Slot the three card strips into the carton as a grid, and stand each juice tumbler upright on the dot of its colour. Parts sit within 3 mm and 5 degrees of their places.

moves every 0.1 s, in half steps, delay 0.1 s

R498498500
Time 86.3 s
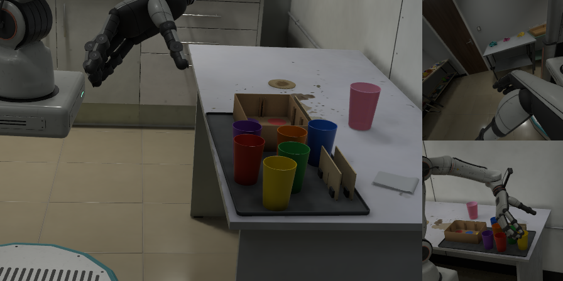C523 R473596552506560420401515503136t521485675i530648677m506649678r482650673l460647646e415516644

hold
R498500500i501500500m501500500r500485502l500497502
Ri503500500m502500500r501441491l502469509
Ri503500500m503500500r502417458l509424494
Rr503432425l510415454
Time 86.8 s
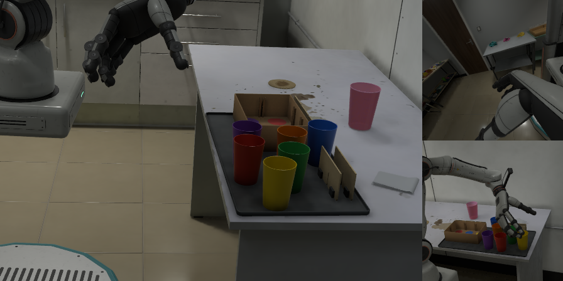C523 R473596552506560420401515503136t521485675i532648677m507649678r483605669l462624654e415516644

Rr502471436l506448436
Rl501487452
Rl500502483
Ri501498501r501500497l501502492
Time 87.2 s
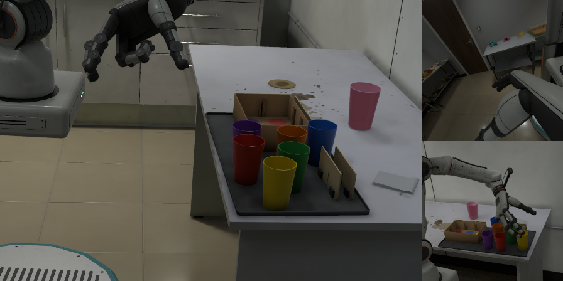C523 R473596552506560420401515503136t521484675i533648677m509649678r485557596l469554590e415516644

R505500506502496502500t500506501i501491501m500494500
R515504512505490506500t500511502i500486501m500488500r500500499
R529508523507484509500t500512501i500489500m500488500
R539514530510476515500t500512500i500490500m500488500
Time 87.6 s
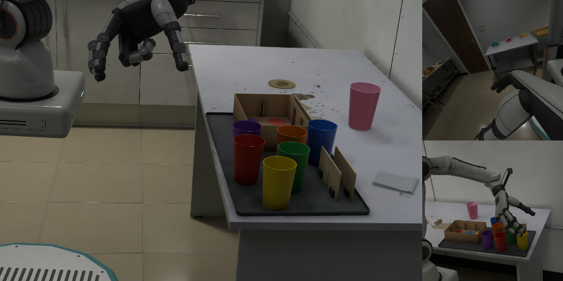C523 R475597554508562422401512499124t522493677i534636678m509640678r486557594l470555585e415516644

R544516536512472517500t500510500i500489500m500488500
R546516539512470519500t500511500i500489500m500488500
R546514539512470519500t500511500i500490500m500488500
R546516539512470517500t500510500i500489500m500488500
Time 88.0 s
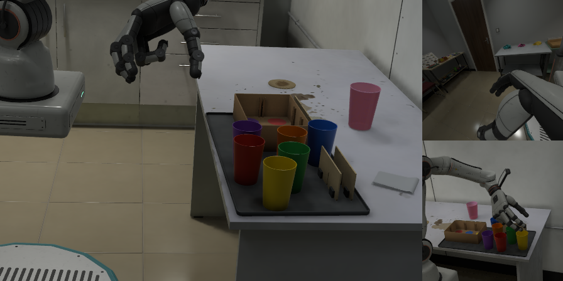C523 R486601563515570430402499479095t522507677i534622678m509625678r486557594l470555585e418517645

R545516542512468517500t500510500i500489500m500488500
R543516544512468517500t500510500i500489500m500488500
R541516544510468517500t500510500i500488500m500488500
R539516544510470519500t500509500i500487500m500488500
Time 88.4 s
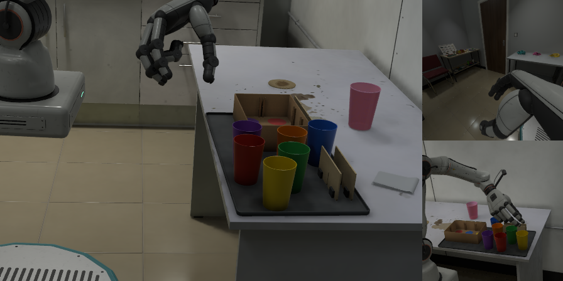C523 R496605572519578440411489457067t522520677i534608678m509609678r486557594l470555585e419517647

R539516546510468519500t500510500i500487500m500488500
R539516546508468517500t500510500i500487500m500488500
R535516547508468517500t500511500i500487500m500488500
R537516548508468519500t500511500i500493500m500489500
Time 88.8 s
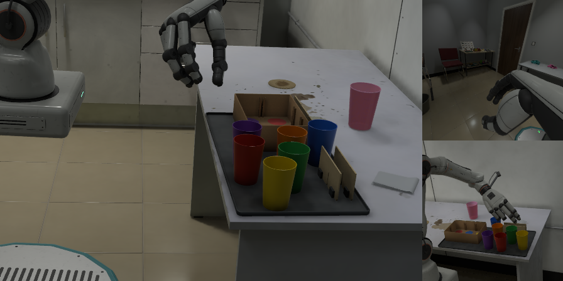C523 R504609583520584450425480436038t522533677i534591679m509593678r486557594l470555585e421517649

R535514549508468517500t500512500i500495500m500494500
R533516549506468517500t500504499i500498499m500499499
R529516551506468517500t500507498i499495498m500496498r500500499l500500498
R529516551506468517500t500503500i500500499m500499500r500500501l501500500
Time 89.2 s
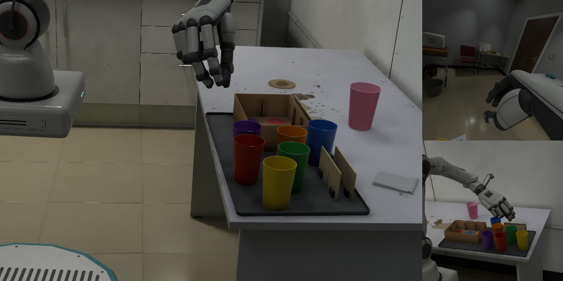C523 R512613594518589459446474420020t522544676i534584678m509585678r486557594l470555585e423518651

R529514551504468518500i500501501r500500501l500500501
R527516551504468518500t500502501l500500501
R526516554504468518500t500506498i500497499m500497499r500501498l500500499
R526516554502468518500t500502500i500500499m500501500r500500499l501500500
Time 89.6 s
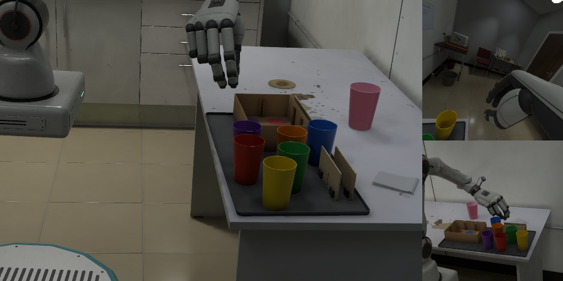C523 R519617605514593465470470409015t522548677i533584678m509584678r486557594l470555585e424518654

R524514554502468518500i500501500m500501500
R522514554502466518500r500500501
R520516554502466518500
R520516554502468518500
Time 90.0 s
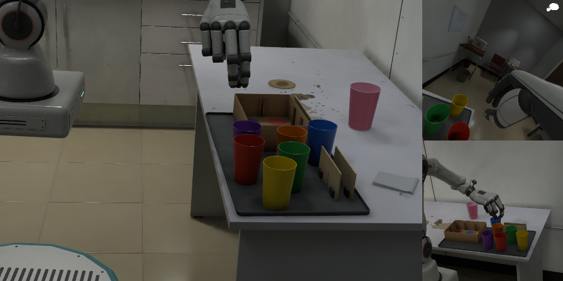C523 R524621618508595469498469405014t522549677i533584678m509584678r486557594l470555585e425519656

R518516554500468516500
R516516557500466516500
R514516557500466516500
R514514557500468516500
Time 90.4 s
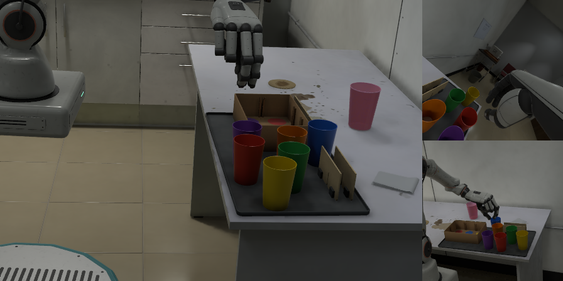C523 R528625630503595469526470408014t522549677i533584678m509584678r486557594l470555585e426519659

R512516557498468516500
R512516557498466516500
R510516555498466516500
R508516555497468514500
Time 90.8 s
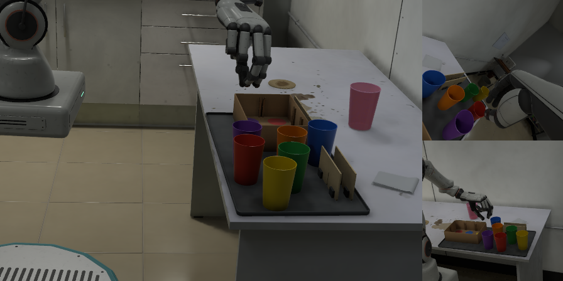C523 R531628642498594467551472419014t522549677i533584678m509584678r486557594l470555585e427520662

R508516557497468514500
R506516558495466515500
R504518558495466515500
R502520560495466515500
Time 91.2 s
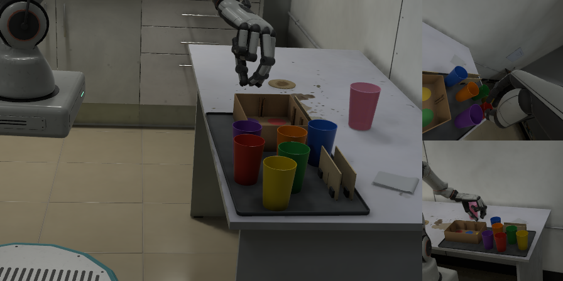C523 R532632655495592462573477435014t522549677i533584678m509584678r486557594l470555585e428521665

R502518558495466513500
R502518558495466513500
R500520558495466513500
R498520559495466513500
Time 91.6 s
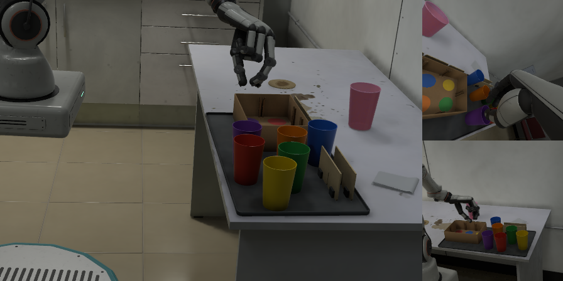C523 R533637668496590456589483457014t522549677i533584678m509584678r486557594l470555585e428521668

R496522561493466511500
R496524559493466511500
R494528559493466511500
R492528559495466511500
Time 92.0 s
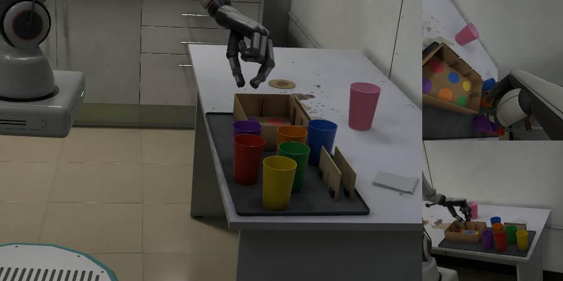C523 R533642681500587450598490482014t522549677i533584678m509584678r486557594l470555585e429523672

R490534557495466511500
R487542554495468511500
R488544543495474509500
R491540527498482504500
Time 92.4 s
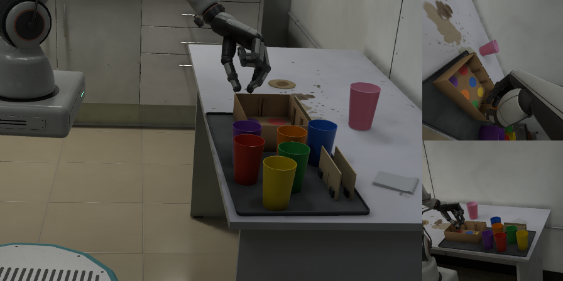C523 R531650693505584446600498507014t522549677i533584678m509584678r486557594l470555585e431525677

R493526511500492502500
R496510500
hold
R498498498502500500500
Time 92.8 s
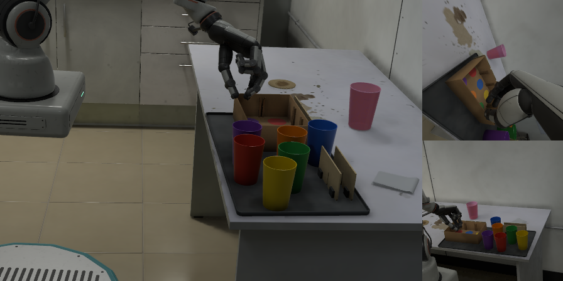C523 R530655696507583445599500512014t522549677i533584678m509584678r486557594l470555585e433526679

R498498498
R502510496
R505528491
R505546489500502500500
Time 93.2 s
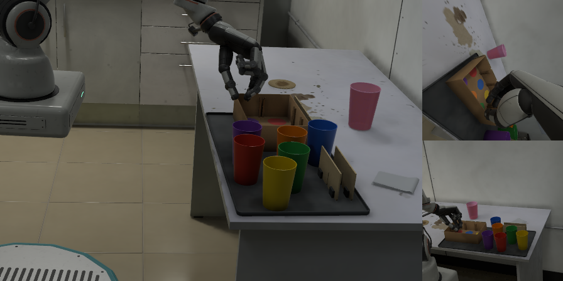C523 R531657695507584446599500512014t522549677i533584678m509584678r486557594l470555585e433527679

R503552492
R495544494
R485528495
R477514496
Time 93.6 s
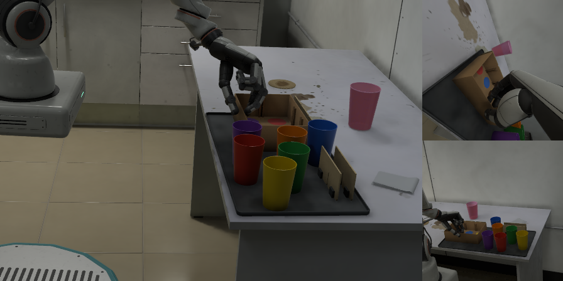C523 R531667694506584445599501511014t522549677i533584678m509584678r486557594l470555585e439531683

R474504497
R473498495
R473498495
R473498495
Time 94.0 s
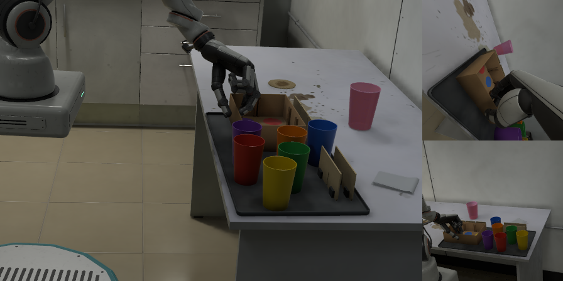C523 R526668694507584446599500512014t522549677i533584678m509584678r486557594l470555585e437530683

R473498495
R479498496
hold
hold
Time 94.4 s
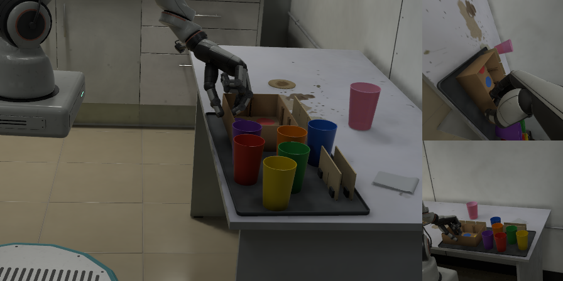C523 R521668693507584446599500512014t522549677i533584678m509584678r486557594l470555585e435529682

hold
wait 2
R498498496
hold
hold
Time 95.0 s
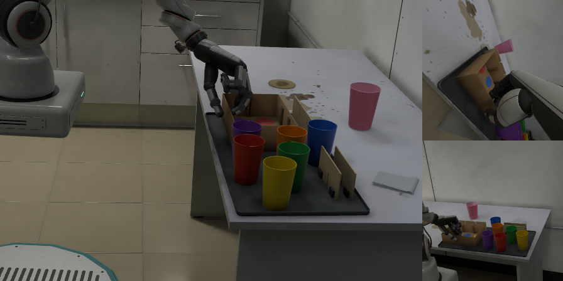C523 R521668693506584445599500512014t522549677i533584678m509584678r486557594l470555585e435529682

R500494498
R502478498
R510460499t500498500i500502500m500502500
R533444505
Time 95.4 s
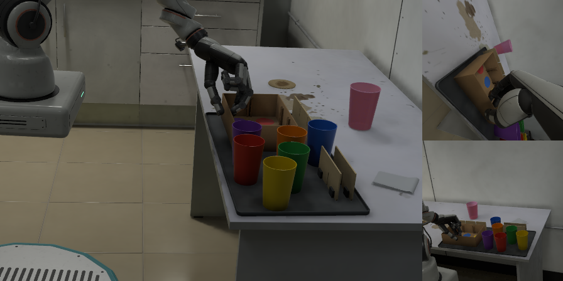C523 R522665693506584445599500512014t522549677i533584678m509584678r486557594l470555585e434528682

R557440508
R579452510
R594468510
R600482512
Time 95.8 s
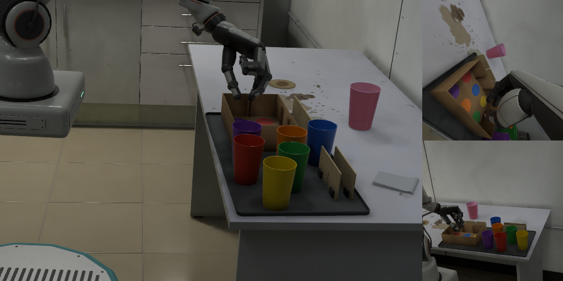C523 R535655695506584446599501511018t521547677i533586678m509586678r486557594l470555585e435527679

R600488514
R600494514
R598498514502498498500
R594504512
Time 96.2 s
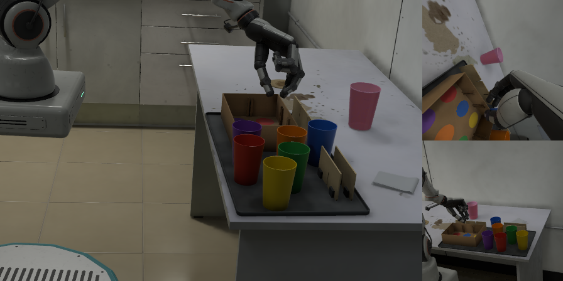C523 R557653698505584445599502511018t521547677i533586678m509586678r486557594l470555585e446536682

R586510511
R561516508
R534518502
R514512501
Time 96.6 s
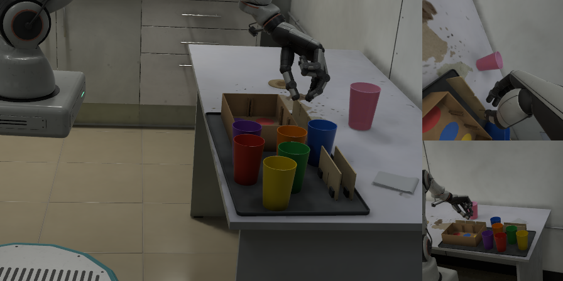C523 R574656701505584446599502511018t521547677i534586678m509586678r486557594l470555585e457547685

hold
hold
hold
R498512500
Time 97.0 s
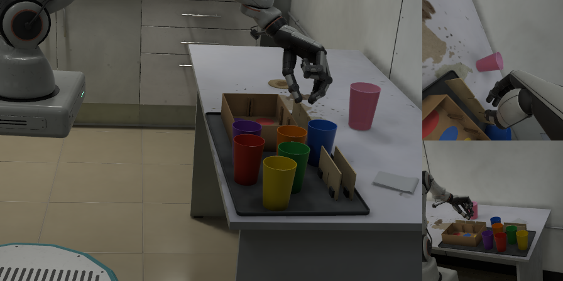C523 R575658701506584446599501512018t521547677i534586678m509586678r486557594l470555585e459549685

R500526502
R500538502
R498538500
R498534500
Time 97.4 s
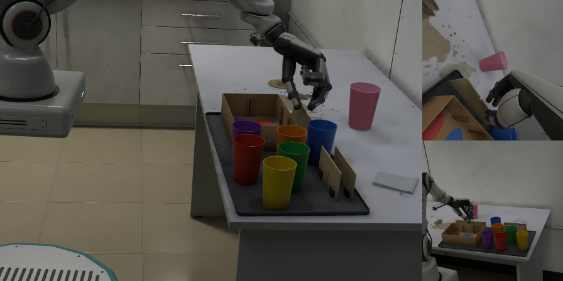C523 R575664701506584446599501512018t521547677i534586678m509586678r486557594l470555585e460552686

R498526498
R498512498
hold
hold
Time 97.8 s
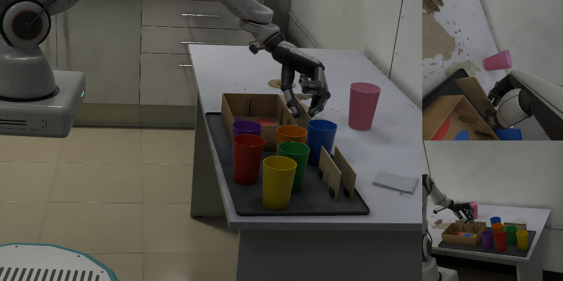C523 R575669701506584446599501512018t521547677i534586678m509586678r486557594l470555585e462555687

Rt500504500i500497500m500498500
Rt500506500i500495500m500496500
Ri500495500m500496500
Rt500505500i500495500m500495500
Rt500505500i500495500m500495500
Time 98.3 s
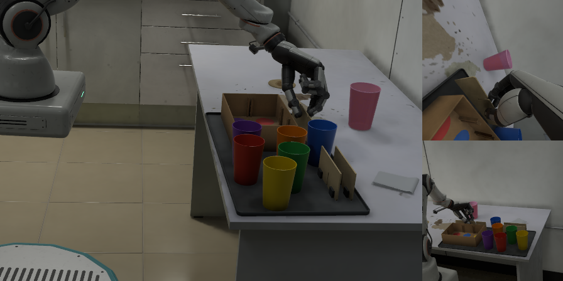C523 R575669702506584446599500512009t522552677i534582678m509583678r486557594l470555585e462555687

Rt500505500i500495500m500495500
Rt500505500i500494500m500495500
Rt500501500i500499500m501500500
Rt500505498i499498499m500499499r500500499l500500499
